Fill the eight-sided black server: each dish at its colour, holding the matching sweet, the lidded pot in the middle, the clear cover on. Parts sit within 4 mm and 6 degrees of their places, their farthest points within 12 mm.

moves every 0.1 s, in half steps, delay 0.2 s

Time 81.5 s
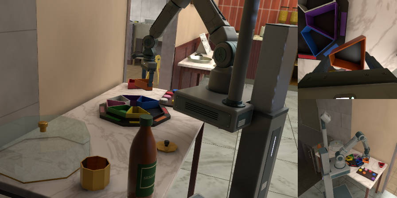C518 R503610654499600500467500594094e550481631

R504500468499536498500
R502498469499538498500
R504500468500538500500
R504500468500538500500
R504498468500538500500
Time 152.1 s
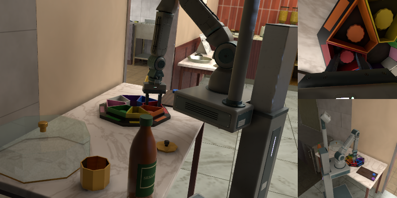C518 R512627608500600500402500483049e530483612

R508488518500508500500
R516496539500514500500
R528500566498526501500
R535502587498534501500
R541500598500538500500
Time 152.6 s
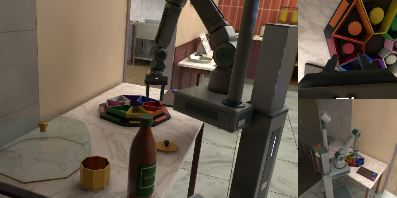C518 R514618612500600500401500488059e542477618

R542500600502540499500
R541500598500540500500
R542500600500538500500
R543500601500538500500
R540500600500538500500
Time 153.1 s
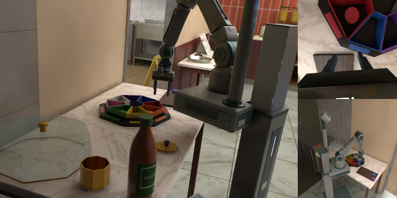C518 R524619637500600500403500523059e556478632

R539500598500540500500
R542500600502540499500
R542500600502540499500
R542500600500538500500
R540500600500538500500
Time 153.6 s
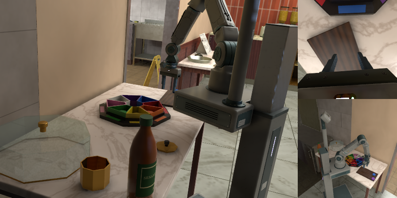C518 R536619664500600500417500556059e571483643

R541504598500538500500
R539518592502536499500
R535530583502534499500
R522532558500524500500
R513524531500512500500
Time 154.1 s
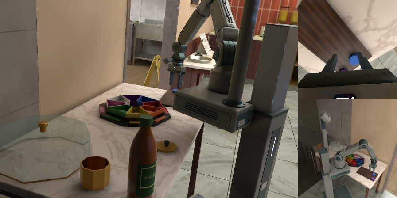C518 R547620690500600500442500581059e581491652

R505512511
hold
hold
hold
R500510500502500499500
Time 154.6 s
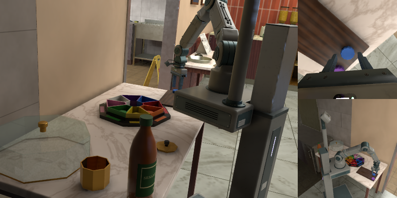C518 R551625699500600499452500588059e582497656

R497522499
R497528499
R500528500502500499500
R502518499
R500508500
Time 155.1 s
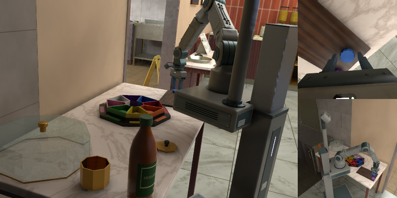C518 R550630699500600500452500588059e581499657

hold
R500500500
R500500500500500500485
hold
hold
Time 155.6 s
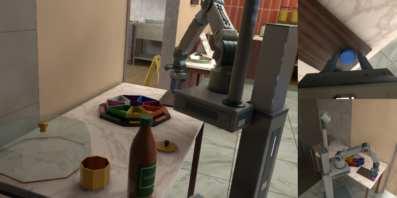C518 R550632699500600501452499588057e579501658

R500500500500500500497
hold
R500500500500500500496
R500500500500500500508
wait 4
R500490500500500500509
R499476498
R494450490498504501500
R486432478498510501500
R472438453497520499500
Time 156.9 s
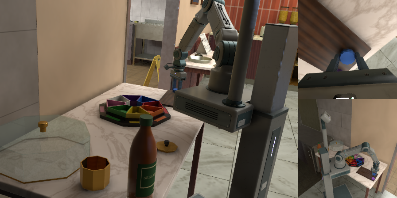C518 R550629699500600501452499588046e580499657

R456456432497528499500
R446478418499534498500
R446492412500536500500
R445500410500538500500
R445500410500538500500
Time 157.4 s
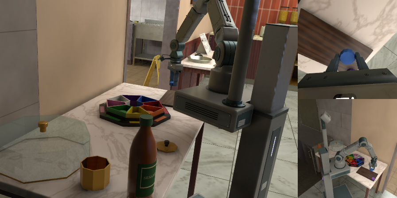C518 R541616685500600500471500596046e574486647

R443500411499536498500
R445500410499536498500
R446500412500538500500
R446500412498538501500
R446498412498538501500
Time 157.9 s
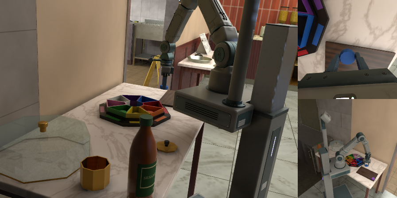C518 R526616661501600500505500600046e556480634

R446500412500536500500
R445500410499536498500
R444500413499536498500
R453506424500532500500
R463512437500526500500
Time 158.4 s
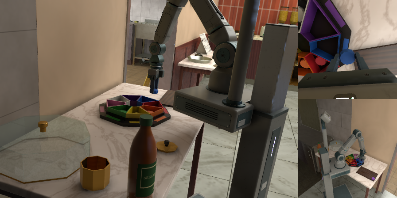C518 R511616637500600500539500592046e541478618

R477516460500518500500
R489518483
R496512495
hold
hold
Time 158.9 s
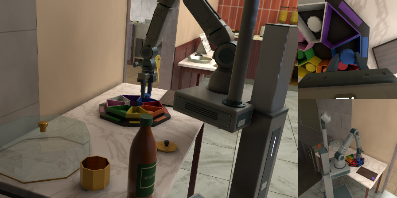C518 R502619624500600500557500582046e531480608

hold
R502508504500502500500
R502516504
R501526502501500502500
R498532501
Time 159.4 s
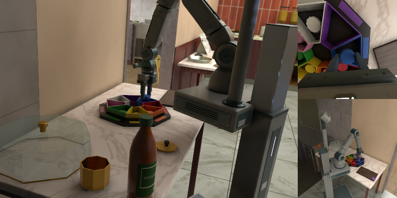C518 R502621624500600500558500582046e531481608

R500536500
R500532500
R500524500
R500516500
R500510500
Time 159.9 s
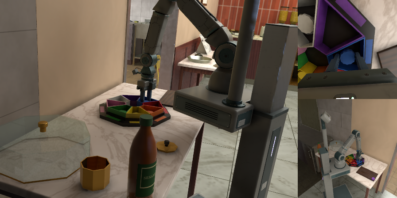C518 R502629624499600500557500582046e526487611

R500506500500500500510
R500504500500500500504
hold
hold
hold
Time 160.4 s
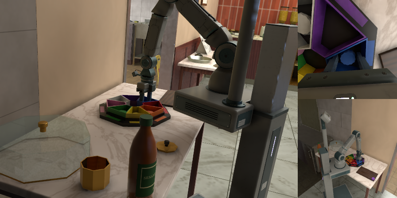C518 R502632624499600500557500582050e524489612

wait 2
R500488500
R502474499
R502452499
R501438502501500497500
R501448502
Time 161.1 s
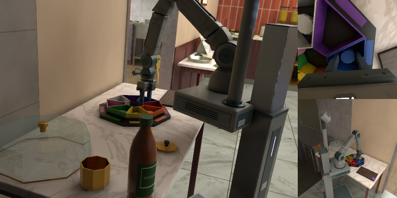C518 R502628624499600500557500582050e527485610

R504470505500500500510
R517488521
R534496540500502500500
R554500557
R567500572
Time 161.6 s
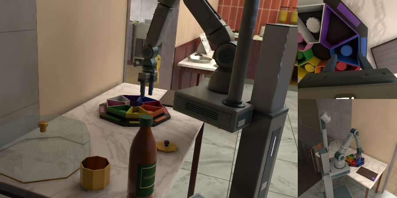C518 R504619626500600501557500582060e533479609

R573500580
R576500583500502500500
R576500583
R575500581500502500500
R573500582
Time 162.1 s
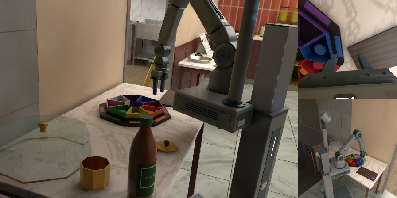C518 R521619645500600501559500581060e545478623

R573500582
R576500583500502500500
R575500581
R575500581
R573500582500502500500
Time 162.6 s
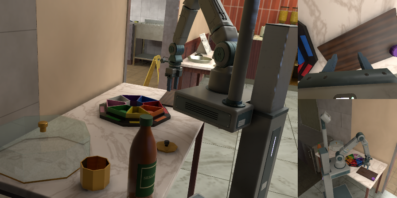C518 R542619667500600500560500580060e561480636

R574502584
R573504582
R569516575502502499500
R559530564
R540532544
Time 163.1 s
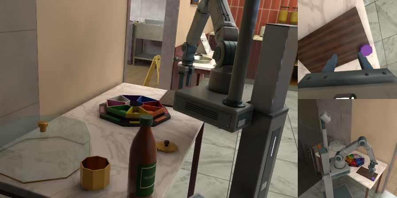C518 R562619689500600500561500580060e578485646

R521524524
R508510510
hold
R500500500
hold
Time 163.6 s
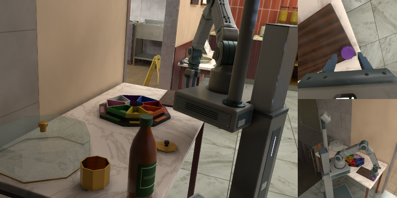C518 R572625699500600500561500579060e584493653

R499502498
R498510501
R498522501
R498528501498500501500
R498528501
R500518500
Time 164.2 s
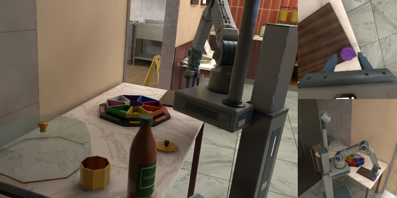C518 R572627699500600501561499579060e583494654

R499508498
R499502498
hold
R500500500500500500484
R500500500
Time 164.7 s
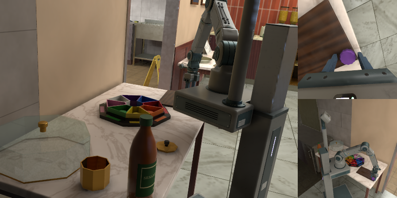C518 R571632699500600500561500579060e583497656

hold
hold
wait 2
R500490500500500500496
R499476498500500500509
R492452492502498499500
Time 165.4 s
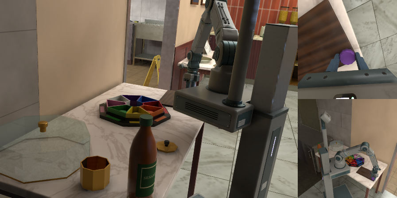C518 R571632699500600500561500579045e583497656

R480434484502494499500
R457438466500488500500
R439456448498484501500
R425478436500480500500
R417492433500476500500
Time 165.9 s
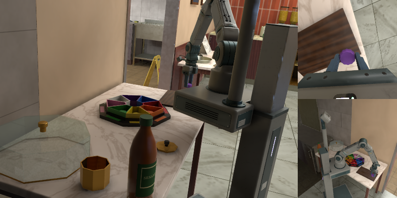C518 R565618694500600501556500583045e581488649

R417498431500476500500
R417500431500478500500
R417500431500478500500
R417500431498476501500
R419500432498476501500
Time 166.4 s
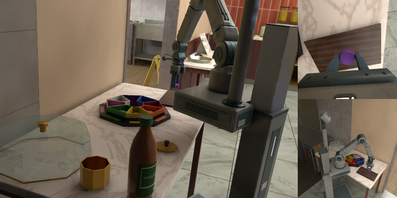C518 R543617675500600501538499592046e568481641

R419500432500478500500
R417500431500478500500
R416500429500476500500
R419500430500476500500
R419500430500476500500
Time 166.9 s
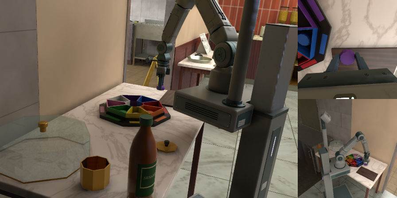C518 R520617657500600500517500599046e553480632

R417500431498478501500
R417500433498478501500
R420498434500478500500
R423500435500478500500
R434506445500482500500
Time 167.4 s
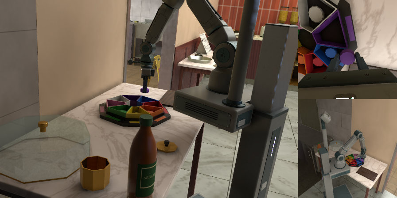C518 R498617639500600500496500600046e540482623

R451512462501486502500
R474516479
R492518490
hold
R501504502
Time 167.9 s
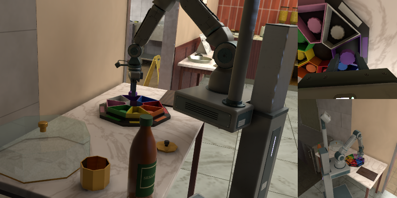C518 R485619628500600500483500599046e530486616

hold
hold
R500506500499498498500
R500516500
R500526500
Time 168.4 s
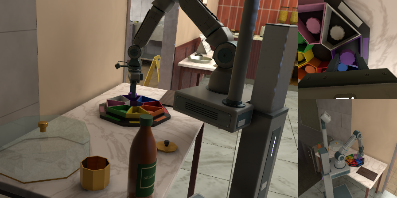C518 R485620628499600500483500599046e529487617

R500532500
R500534500
R500532500
R500524500
R500516500
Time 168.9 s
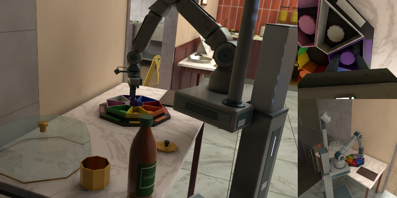C518 R485628628500600500482500598046e525492618

R500510500
R500506500500500500510
R500504500500500500504
hold
R501500502
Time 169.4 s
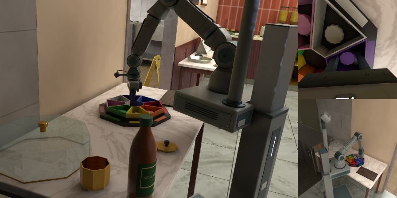C518 R484632628500600500482500598055e523495619

hold
hold
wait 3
R500488500
R500474500
R502448499
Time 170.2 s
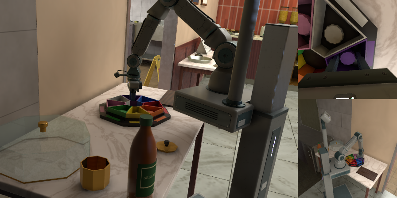C518 R485632628500600500482500598050e523495619

R500428496500500500540
R499422481500498500540
R497430462500498500540
R496456434500498500540
R497480406500496500539
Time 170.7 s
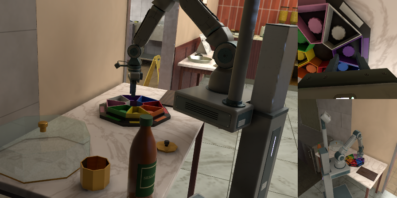C518 R484618626500600500482500598050e530485615

R498496392499496498500
R499500390499496498500
R502500391500496500500
R506500389500496500500
R507500388500496500500
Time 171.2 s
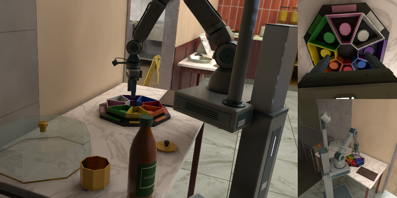C518 R484612602500600500479500598104e529478601

R508500390500496500500
R506498391498496501500
R508500390498494501500
R508500390
R508500390500496500500
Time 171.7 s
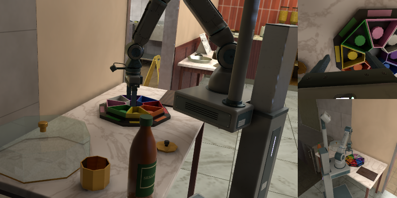C518 R485611572500600500475500597104e527477582

R508500390499496498500
R506500391499496498500
R504500390500496500500
R504500390500494500500
R502500391
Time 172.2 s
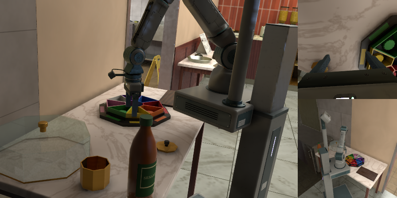C518 R487611543500600500472500596104e526478565

R497500390500496500500
R495500389500496500500
R492500388498496501500
R489500392498496501500
R486500393500496500500
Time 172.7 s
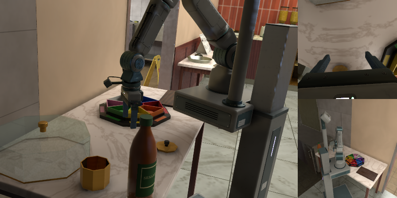C518 R486611509501600500467500594104e526485544

R480500391500496500500
R476500391498496501500
R471500395498494501500
R467500397
R461502397501496502500
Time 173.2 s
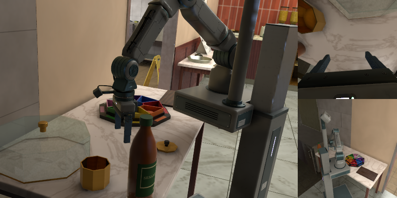C518 R482611483501600500464500593104e524494532

R457502399501496502500
R455506408498496501500
R457512423498496501500
R468516449
R482518473
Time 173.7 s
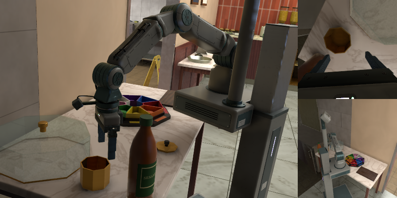C518 R471612456501600501460500592104e521516517

R492510490
R497502499
hold
hold
hold
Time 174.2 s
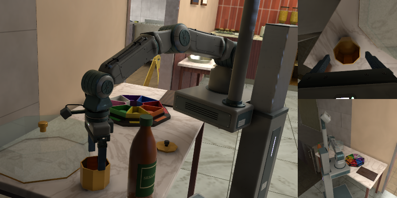C518 R467615449500600500459500591104e521530512

R497504499
R497508497
R497510497
R497512499498498501500
R500526500
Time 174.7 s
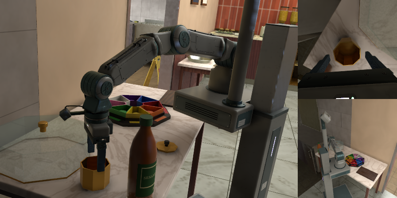C518 R466617448500600500459500591104e521531512

R501536502
R500526500
R500510500
hold
hold
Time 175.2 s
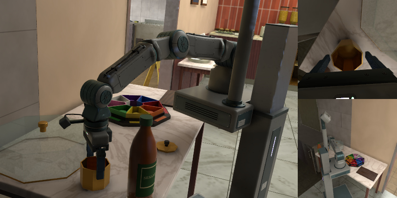C518 R466623448500600499458500591104e520535512

R500500500500500500477
hold
hold
hold
hold
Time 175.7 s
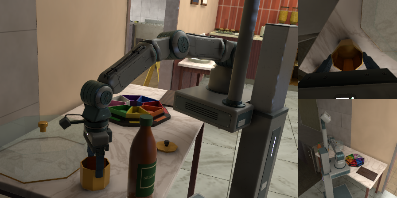C518 R466623448500600499458500591082e520536511

hold
R500490500
R501476502
R503448507500502500500
R507426517
R516418539
R527430565502502499500
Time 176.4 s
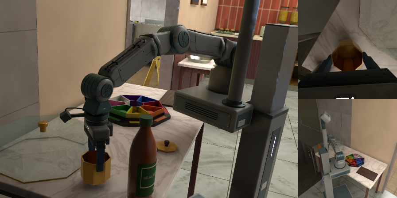C518 R466616449500600500459500591082e520531512

R532456586502504499500
R533482599500506500500
R531494604
R530496607500504500500
R527498606502506499500
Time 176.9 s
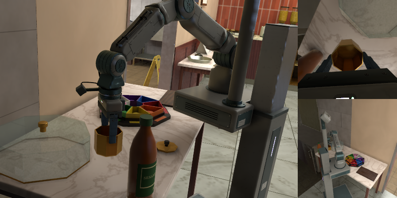C518 R474604469500600500462500593082e523503525

R523498605
R519498607501504497500
R517496608500506500500
R515496609500506500500
R513498608500504500500
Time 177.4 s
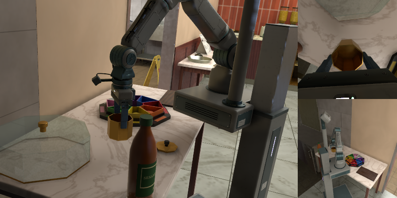C518 R480604498500600500466500594082e526487541

R511500608502504499500
R508498607502506499500
R508496607
R506498608500504500500
R504498609500506500500
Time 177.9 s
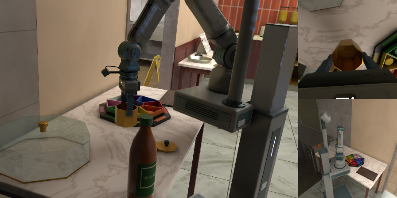C518 R483604527500600500471500596082e529478556

R504498609500506500500
R506498608500504500500
R506498608500504500500
R506498608502506499500
R504498607502506499500
